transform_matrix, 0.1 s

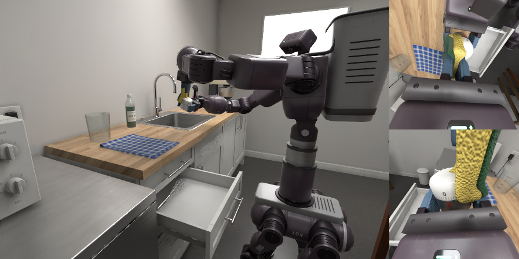R 646 135 472, 0 100 1, 93 0 36, 61. L 645 132 559, 19 -12 -97, -98 -1 -19, 10. Camera 110 1136 643, 41 -87 -26, -90 -43 1
right matrix: -0.358 0.934 -0.002 0.646 -0.008 -0.001 1.000 0.135 0.934 0.358 0.008 0.472; gripper: 0.061
left matrix: -0.011 -0.982 0.187 0.645 -0.992 -0.012 -0.125 0.132 0.125 -0.187 -0.974 0.559; gripper: 0.010

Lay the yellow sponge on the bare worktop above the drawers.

right matrix: -0.352 0.936 -0.001 0.647 0.001 0.001 1.000 0.135 0.936 0.352 -0.002 0.462; gripper: 0.056
left matrix: -0.011 -0.983 0.185 0.644 -0.991 -0.013 -0.130 0.132 0.130 -0.185 -0.974 0.564; gripper: 0.006
